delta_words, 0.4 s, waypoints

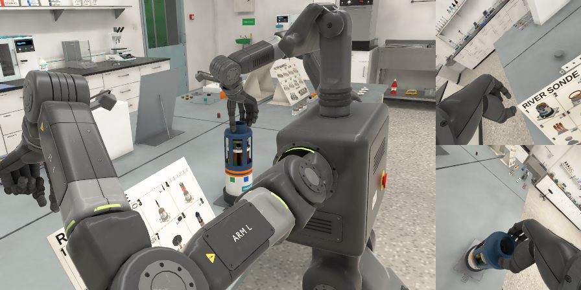R 56 346 1130, 0 100 0, 52 0 85, 48, tips 15 16 124, 21 80 125, 3 78 125, -13 73 121, -28 75 110. L -303 294 544, 0 100 0, 85 0 -52, 9, tips 15 -30 124, 15 -65 125, 6 -43 74, -10 -40 66, -22 -39 60. Base. Camera 626, -1 34 94, 100 3 0

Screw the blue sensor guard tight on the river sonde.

R right 1 tipaway 0 close 15t505527494i500482497m501492498r500500500l500500500 L left 1t500500500i500500500m500499500r500500500l500500500 B500500500
